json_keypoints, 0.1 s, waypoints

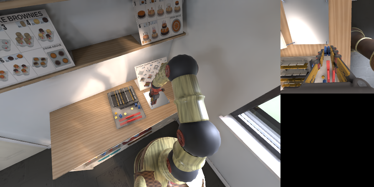R 546 13 970, -1 1 -100, -95 -30 0, 21. Base. Camera 51 183 1866, 56 -5 -83, -9 -100 0
{"arm": {"points": [546.7, 11.5, 1090.0, 565.4, 19.2, 969.9, 526.1, 6.8, 970.1]}, "base": [0.0, 0.0, 0.000]}

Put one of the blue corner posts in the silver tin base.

{"arm": {"points": [551.6, 3.3, 1075.1, 566.4, 8.0, 955.1, 536.4, -0.6, 955.1]}, "base": [0.0, -0.2, -0.001]}
